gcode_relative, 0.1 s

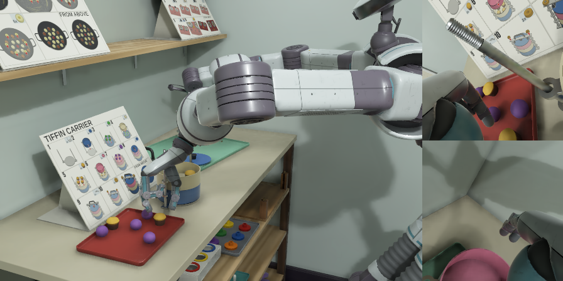R 842 -585 93, -1 -8 -100, -2 -100 8, 119, tips 22 -37 138, 30 151 138, 6 152 139. L 711 267 64, -16 31 -94, -90 -44 0, 28, tips 21 -24 153, 22 -91 155, 9 -54 93. Base. Camera 280 1416 635, 23 -93 -29, -97 -24 1

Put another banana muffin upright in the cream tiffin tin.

T2 G91 G1 X0.0 Y0.0 Z0.0 A0.0 B0.0 C0.0 S28.4
